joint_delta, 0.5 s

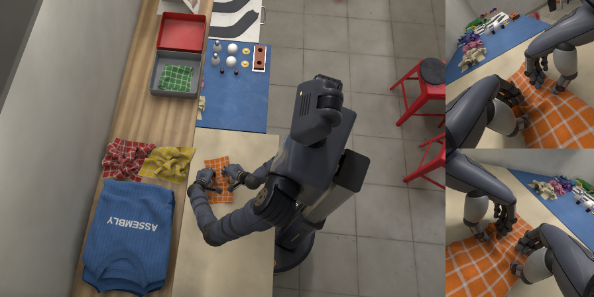R joints -7 0 -54 69 -55 -63 118, 318 2 16, 20 15 -97, 82 -57 8, 23, tips 16 31 123, 21 68 125, 4 69 125, -12 72 121, -28 72 110. L joints 27 22 -74 58 102 -32 -70, 377 45 17, -19 -15 -97, -33 94 -8, 29, tips 16 -28 123, 21 -71 125, 4 -72 125, -12 -73 122, -27 -75 109. Torso joints 931. Base. Camera 97 559 1784, 16 -36 -92, -90 -44 1

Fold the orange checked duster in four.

R498494495489489498513496t500506498i500497499m500500500r499493500l500495500 L488505516495516491469486t500487496i499509498m500506498r499508499l500507500 B500500500
